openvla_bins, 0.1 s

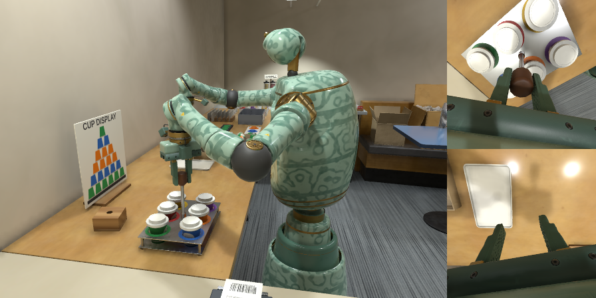R -162 -80 1439, 0 96 28, 5 27 -96, 55. L -124 92 954, 0 96 28, 87 -14 48, 31. Base. Camera 518, -1 -96 -28

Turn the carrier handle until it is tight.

128 128 128 128 128 128 126 128 128 128 128 128 128 52 128 128 128
